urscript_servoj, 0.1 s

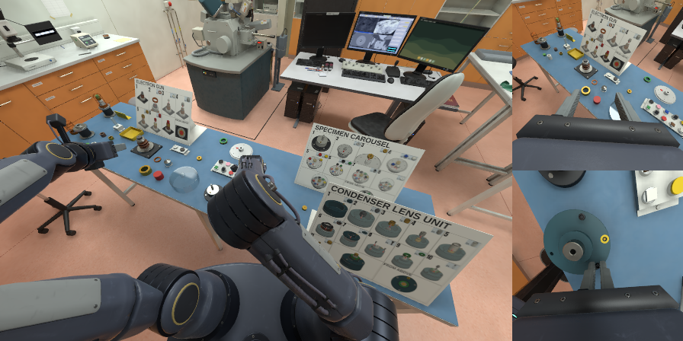R joints -69 70 -52 93 42 53 126, 422 66 71, 0 0 -100, 87 -49 0, 9. L joints -8 -13 -43 111 -2 15 151, 413 525 331, 77 28 -58, 35 -94 0, 66. Torso joints 568. Base. Camera 48 11 727, 63 7 -77, 11 -99 0
servoj([-1.2096, 1.2164, -0.9094, 1.6198, 0.7274, 0.9291, 2.1988]) # right
rq_move(235) # right
servoj([-0.1339, -0.2268, -0.7572, 1.9382, -0.0335, 0.2613, 2.6371]) # left
rq_move(102) # left
set_torso([0.568])
set_base([0.000, 0.000, 0.0000])

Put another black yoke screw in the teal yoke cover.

servoj([-1.2370, 1.2531, -0.9659, 1.6181, 0.7940, 0.9612, 2.4590]) # right
rq_move(200) # right
set_base([0.000, 0.000, 0.0004])
